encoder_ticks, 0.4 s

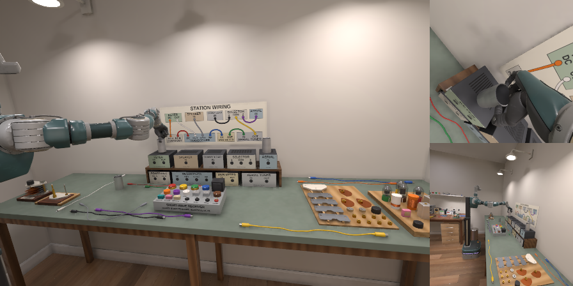R joints 84 40 -75 63 67 -62 5, 744 -270 275, 4 -17 -98, 97 25 0, 28, tips 16 18 107, 16 77 108, 6 45 63, -10 43 56, -22 42 51. Torso joints 772. Base. Camera -459 -892 529, 95 21 -21, 21 -98 -6
3007,2507,1196,2761,2812,1340,2109,28,16,18,107,16,77,108,6,45,63,-10,43,56,-22,42,51,772,0,0,2048

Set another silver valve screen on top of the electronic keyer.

3006,2506,1181,2754,2816,1358,2109,13,16,25,105,17,69,106,6,45,63,-10,43,55,-22,41,51,771,0,0,2048
